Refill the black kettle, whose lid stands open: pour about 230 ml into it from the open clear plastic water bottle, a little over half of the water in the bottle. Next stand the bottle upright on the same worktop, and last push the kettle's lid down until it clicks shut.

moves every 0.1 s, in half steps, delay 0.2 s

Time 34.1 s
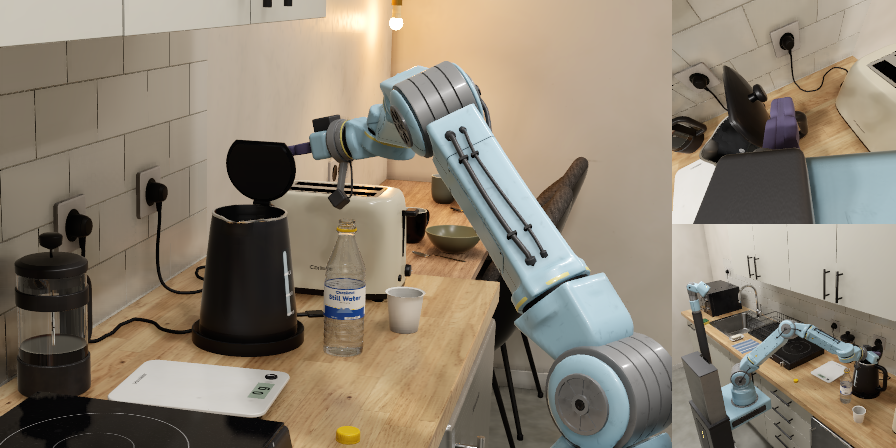C512 R479567702419526552554500584000e532536597

R496502486491504489500
R492500478486506483500
R492502475484510479500
R491504474482512477500
R492504475481512476500
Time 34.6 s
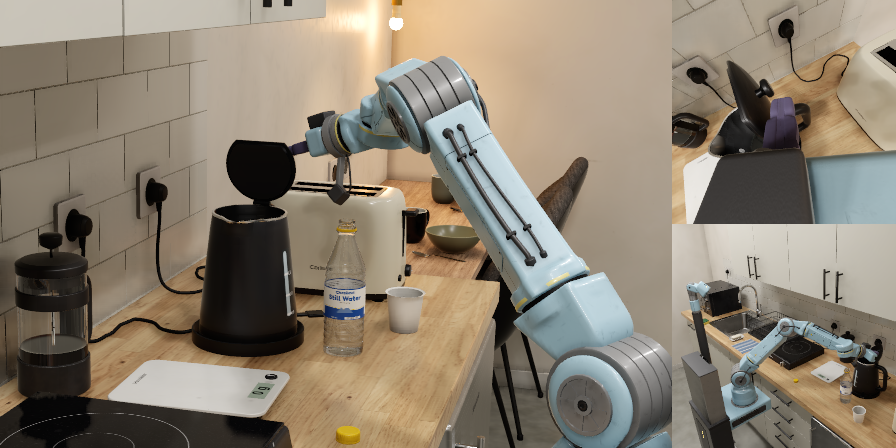C512 R478568699423537552557501582000e531534594

R494506476479512475500
R492508478479512475500
R491508477479512475500
R494510476482512477500
R492516467489508485500
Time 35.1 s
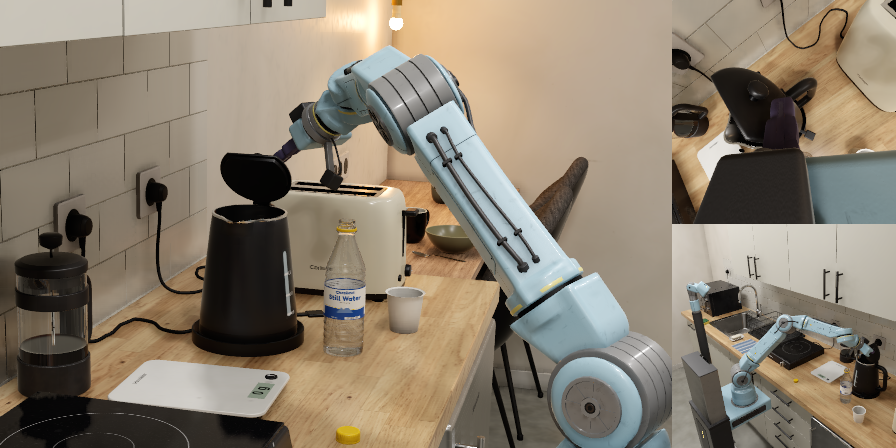C512 R476569692441562551566501575000e525533587

R488520458
R489526457498500499500e482490459
R490534460
R489538467
R492538472
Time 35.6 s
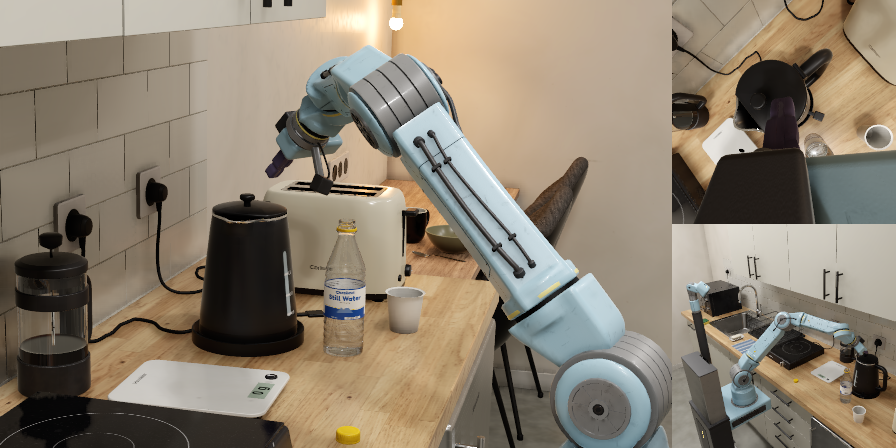C512 R474574682449571549569500572000e519533579

R494534482
R496526489
R500514494
hold
hold
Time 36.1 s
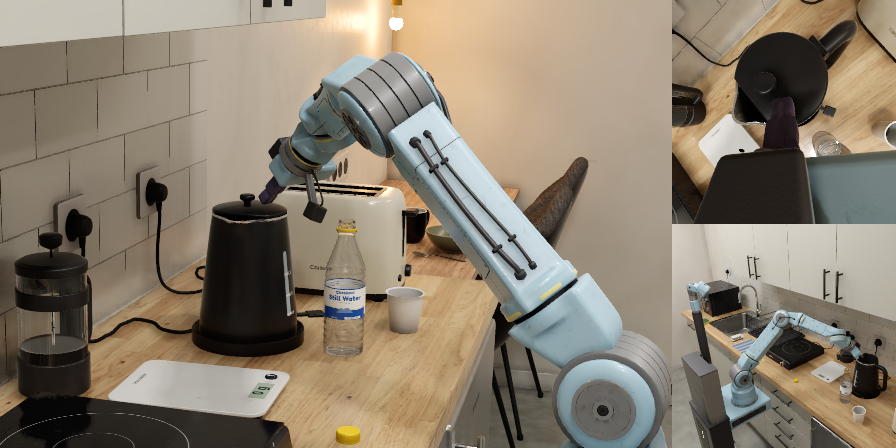C512 R472583677449571549569500572000e517532574

hold
hold
R500504500
R500508500
R500510500
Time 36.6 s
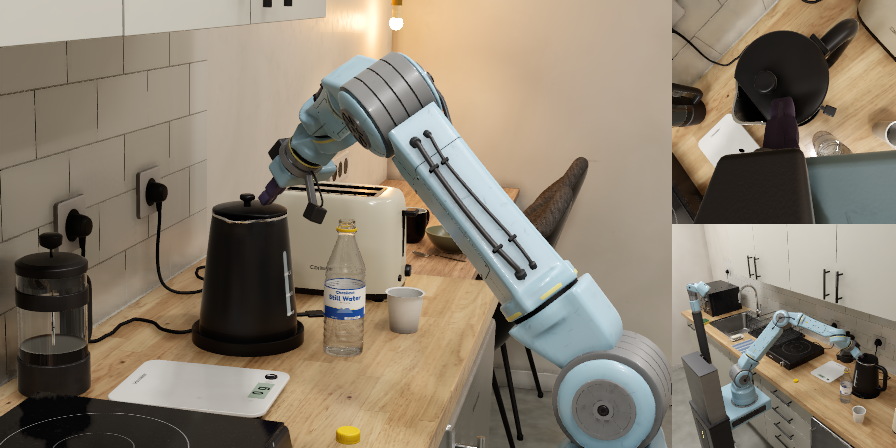C512 R472583676449571549569500572000e517532574

R500510500
R500510500
R499510502
R499512502
R500500500
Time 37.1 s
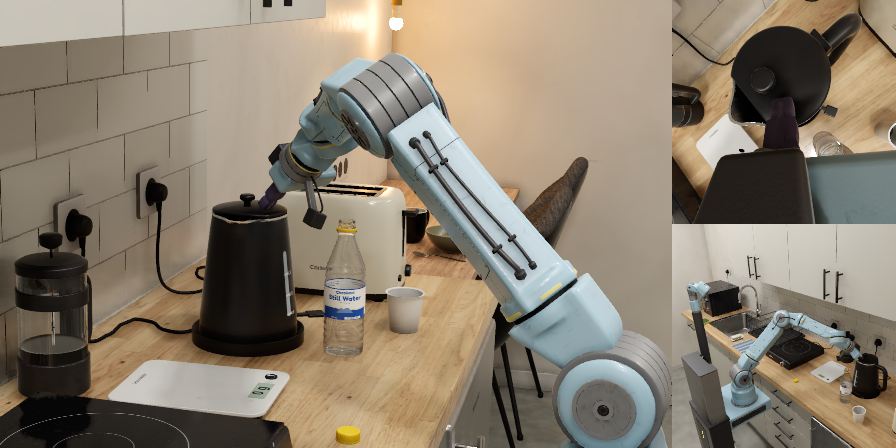C512 R472585676449570550569500572000e516533574

hold
hold
hold
hold
hold
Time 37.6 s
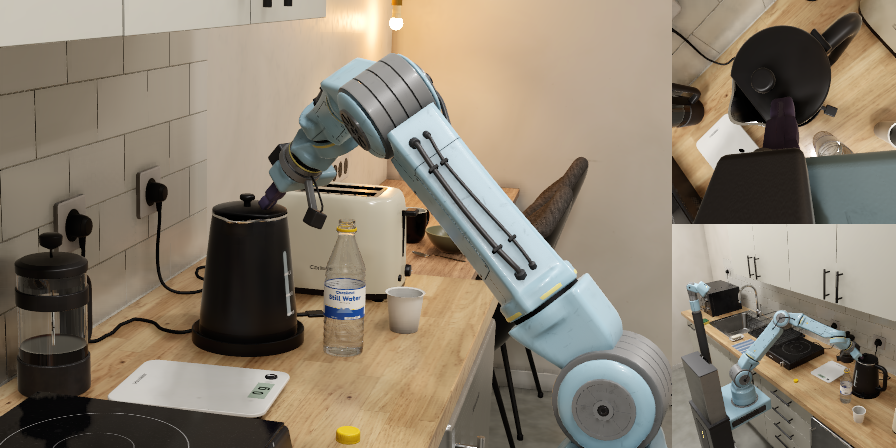C512 R472585676449571549569500572000e516533574

R501486498
R504472495499500502536
R513460488
R522458480498500499540
R533458467498500499540
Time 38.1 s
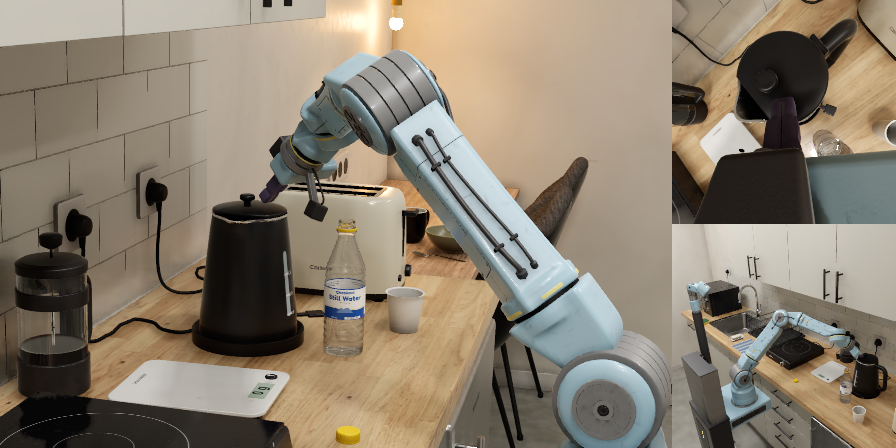C512 R474580675449571549569500572009e518530572

R542462460500500500540
R546468455500500500536
R547474453
R543482455
R538486461
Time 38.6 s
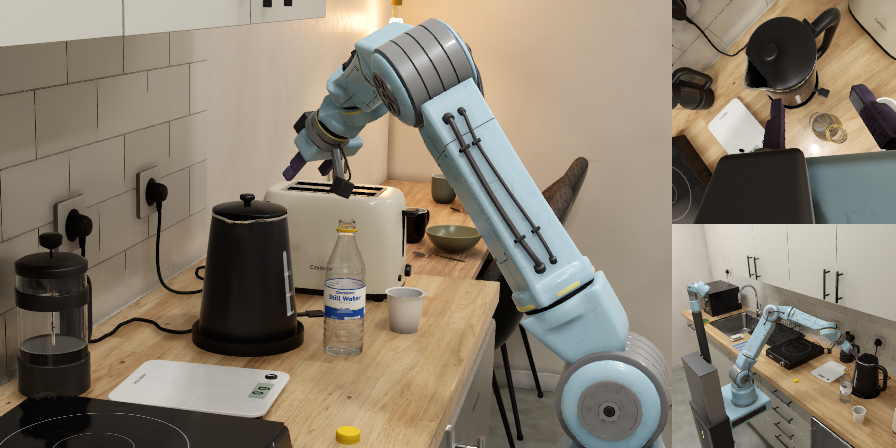C512 R483571666449571549570500572071e525522564

R530492471
R522494480
R512496489
hold
R500502500
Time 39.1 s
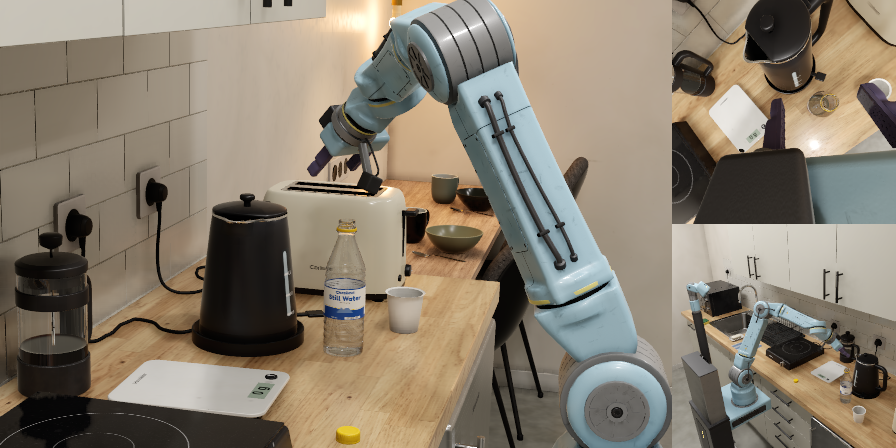C512 R492567658449571549570500572072e534515555

hold
hold
hold
hold
hold
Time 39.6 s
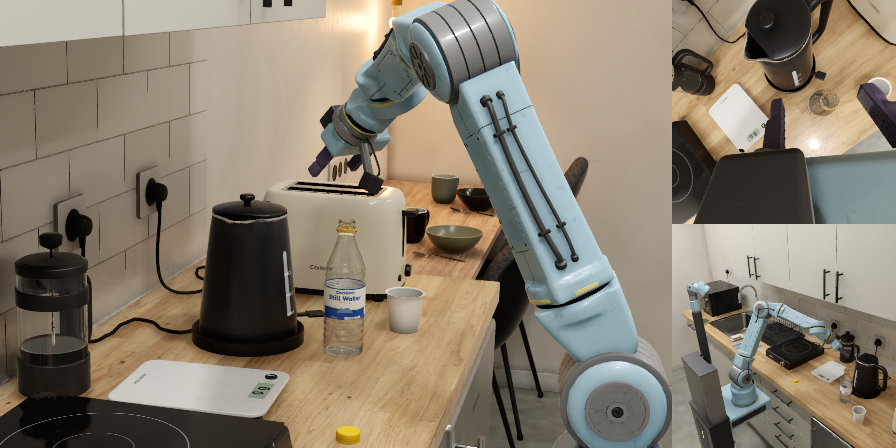C512 R492568657449571549569500572072e535514555

hold
hold
hold
hold
hold
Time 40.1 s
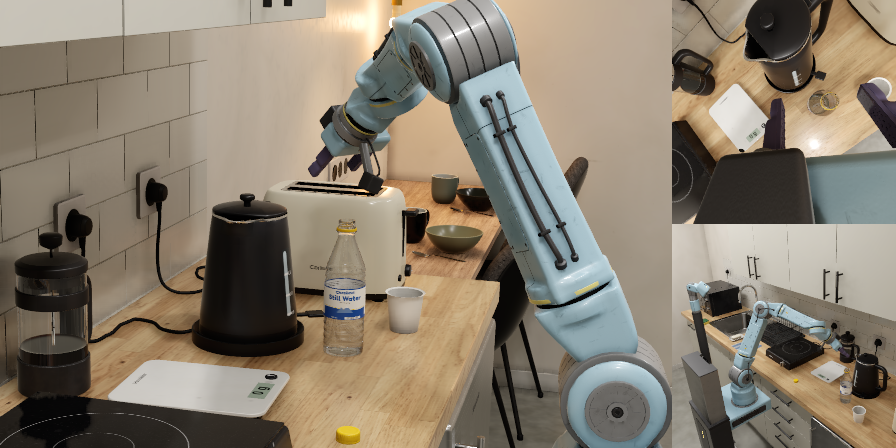C512 R492568657449571549569500572072e535514555

hold
hold
hold
hold
hold
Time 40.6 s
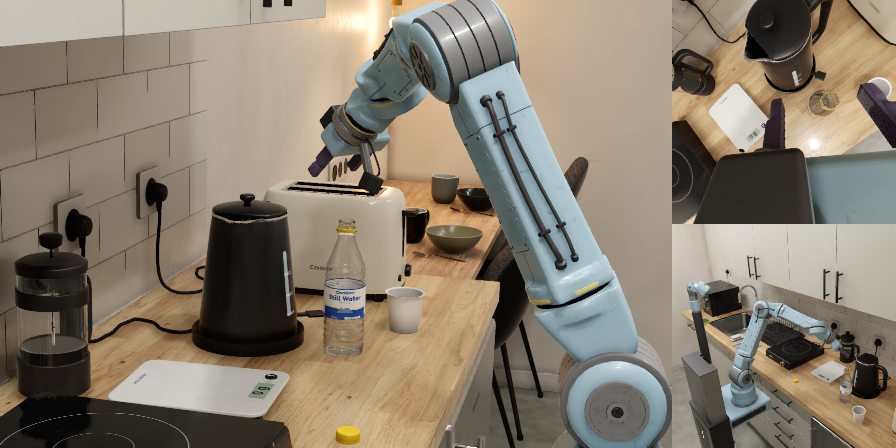C512 R492568657449571549569500572072e535514555

done
